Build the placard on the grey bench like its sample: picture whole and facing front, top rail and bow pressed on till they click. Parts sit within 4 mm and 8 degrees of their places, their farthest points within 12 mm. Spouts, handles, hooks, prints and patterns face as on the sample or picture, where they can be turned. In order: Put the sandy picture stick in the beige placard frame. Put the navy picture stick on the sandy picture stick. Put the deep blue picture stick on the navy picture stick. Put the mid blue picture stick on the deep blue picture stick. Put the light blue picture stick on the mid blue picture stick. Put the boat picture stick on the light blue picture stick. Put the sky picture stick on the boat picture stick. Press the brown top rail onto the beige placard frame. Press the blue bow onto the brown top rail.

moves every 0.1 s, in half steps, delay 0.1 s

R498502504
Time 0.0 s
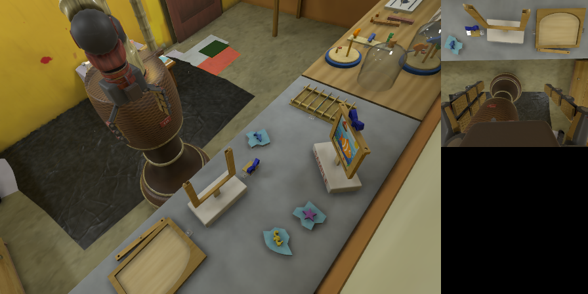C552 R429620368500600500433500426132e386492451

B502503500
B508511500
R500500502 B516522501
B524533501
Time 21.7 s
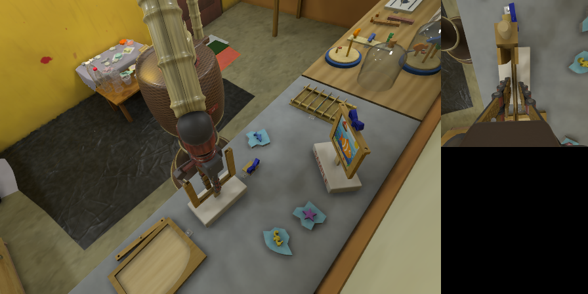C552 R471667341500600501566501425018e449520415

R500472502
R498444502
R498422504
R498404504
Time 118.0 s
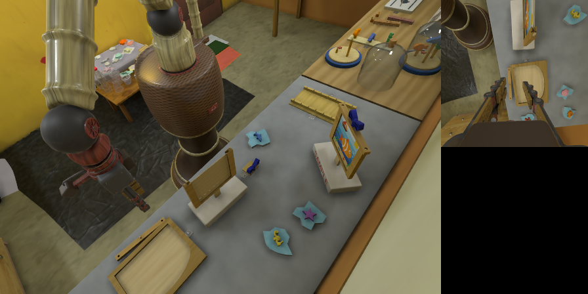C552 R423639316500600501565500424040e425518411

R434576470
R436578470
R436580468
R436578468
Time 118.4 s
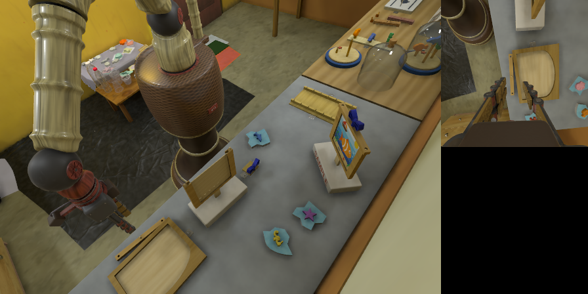C552 R408656308500600501565500424040e418531400

R440576470
R452570478
R466562486
R482548494
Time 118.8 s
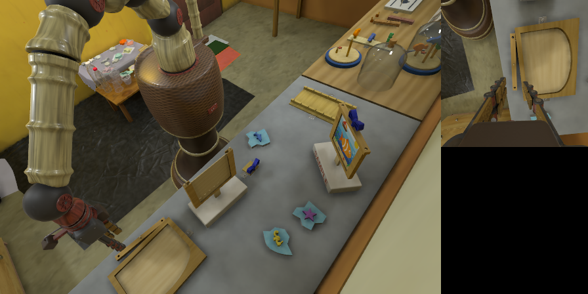C552 R397671302500600501565500424040e412544392

R494534498
R500520502
R500510504
hold
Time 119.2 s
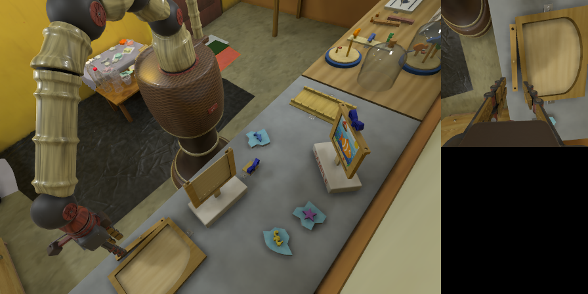C552 R396677302500600500565500424040e411547391

hold
hold
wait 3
R490504498
R478510492
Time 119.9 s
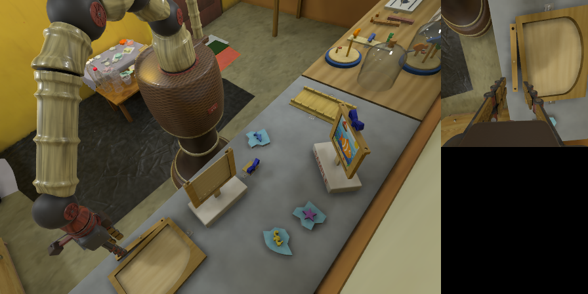C552 R395677301500600500565500424040e411548390

R466520486
R460524482500502500500
R472526488500506500500
R488526496498508500500
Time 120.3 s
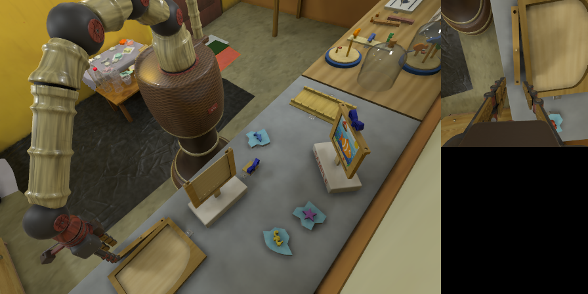C552 R388683298500600501564501423040e407556387

R496528502498510500500
R498524504498510500484
R494516510500508500500
R490506518500508500500
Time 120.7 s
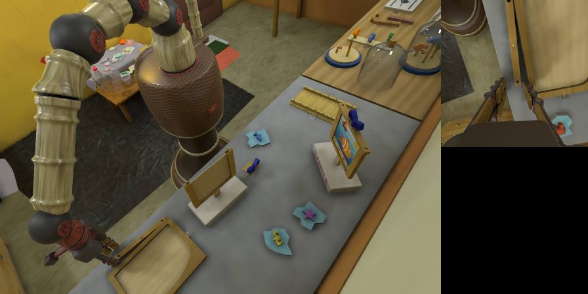C552 R387688298500600500558500419040e406559386

R490498520500508500500
R490496520500506500500
R492498516500504500500
R496498510500504500500
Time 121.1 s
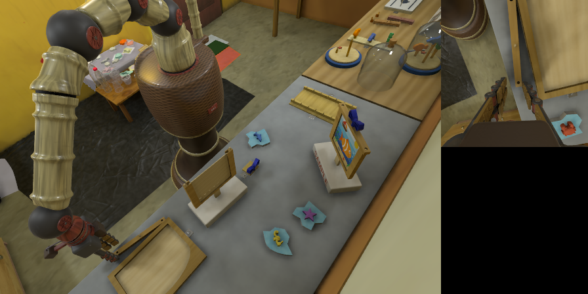C552 R385688302500600500554500416030e405557388

R498498506
hold
hold
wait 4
R508496504498498500500
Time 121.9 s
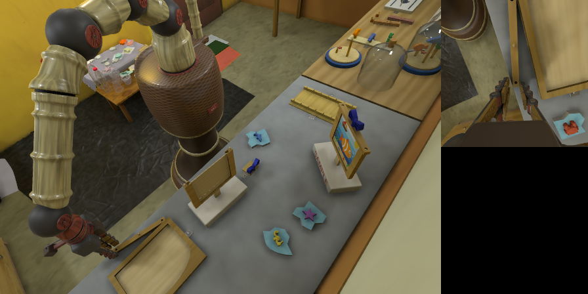C552 R385688302500600501553500415024e405557388

R518492508
R530492518
R538496528
R546498532
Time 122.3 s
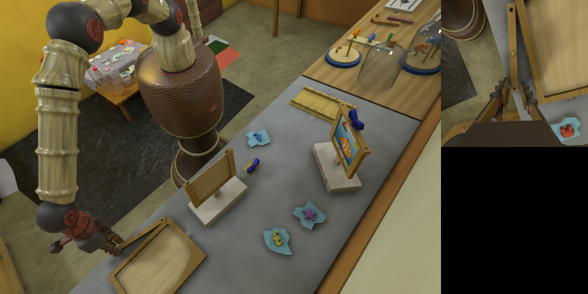C552 R391687305500600500554500416024e408552390

R550500536
R548500536
R542502534
R534506526
